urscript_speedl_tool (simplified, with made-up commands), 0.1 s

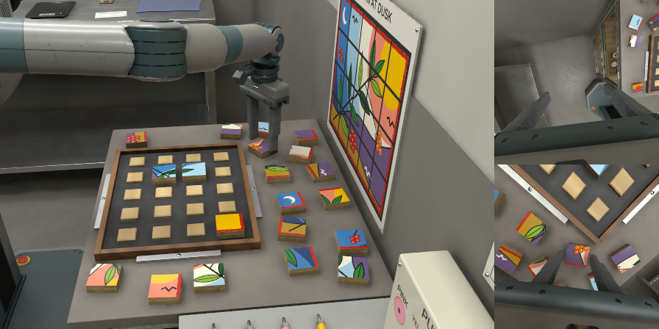R 38 638 1107, 0 100 0, -63 0 78, 64. L -192 362 1500, 0 100 0, 10 0 -99, 128. Base. Camera 673, 0 54 84, 100 0 0

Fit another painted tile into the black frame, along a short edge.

right: speedl(in_tool([-0.002, -0.002, 0.026, 0.00, 0.01, -0.04]), a=5)
right: rq_move(127)
left: speedl(in_tool([0.000, 0.000, 0.000, 0.00, 0.00, 0.00]), a=5)
left: rq_move(0)
set_base([0.000, 0.000, 0.00])
